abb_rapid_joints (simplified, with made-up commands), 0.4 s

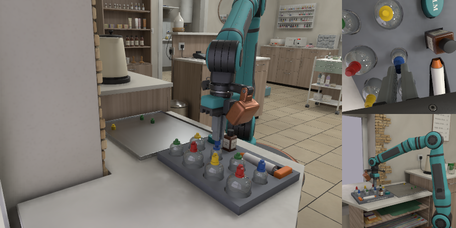R joints -45 5 110 0 65 -58, 497 434 815, 0 0 -100, -97 -22 0, 9. Camera 903 1016 1096, -38 -87 -30, -92 40 2
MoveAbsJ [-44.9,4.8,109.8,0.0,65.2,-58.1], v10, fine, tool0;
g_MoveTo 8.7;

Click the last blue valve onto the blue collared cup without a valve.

MoveAbsJ [-44.9,5.7,111.3,0.0,62.7,-58.1], v40, fine, tool0;
g_MoveTo 0.0;
